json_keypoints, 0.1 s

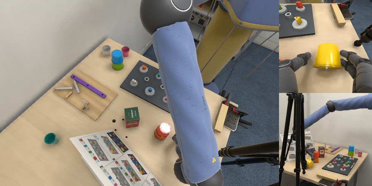R 682 -378 45, -46 39 -80, 64 77 1, 88, tips 0 -57 176, 15 54 178, -15 54 178. Base. Camera 831 -668 783, -49 4 -87, -4 100 7
{"arm": {"points": [737.9, -425.1, 140.3, 647.8, -419.6, 44.4, 717.1, -336.3, 45.4], "thumb": [0.0, -56.6, 176.4], "index": [15.2, 54.3, 177.7], "middle": [-15.2, 54.4, 177.8]}, "base": [0.0, 0.0, 0.000]}

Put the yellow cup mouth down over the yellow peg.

{"arm": {"points": [718.8, -408.7, 156.0, 645.6, -417.5, 46.6, 715.5, -333.2, 47.9], "thumb": [0.0, -57.3, 176.4], "index": [15.2, 54.9, 177.7], "middle": [-15.2, 54.9, 177.8]}, "base": [0.0, 0.0, 0.001]}
